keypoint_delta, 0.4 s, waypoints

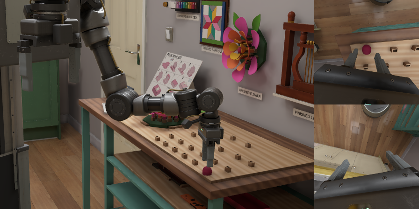R -206 172 907, 0 100 0, 59 0 81, 110. L 181 532 1450, 0 100 0, -15 0 99, 50. Base. Camera 1432, 1 23 97, 100 -2 0

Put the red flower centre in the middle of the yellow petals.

R500500500 L500529500
